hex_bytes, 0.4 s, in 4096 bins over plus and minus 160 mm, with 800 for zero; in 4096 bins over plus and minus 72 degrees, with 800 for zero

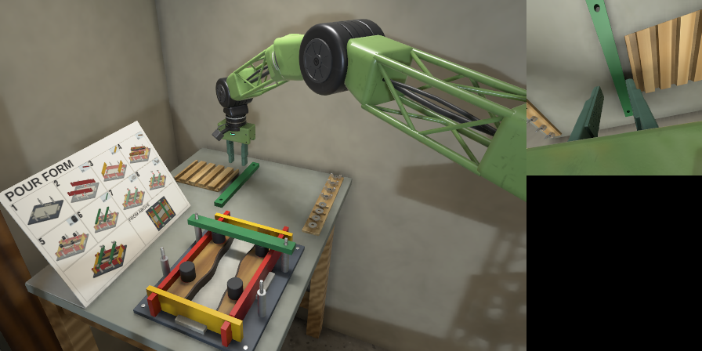R -85 572 1043, 0 100 -1, -90 0 44, 38. Base. Camera 663, 0 51 86, 100 0 0

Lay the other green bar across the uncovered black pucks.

7C68188FE8077F97E1A24800800800
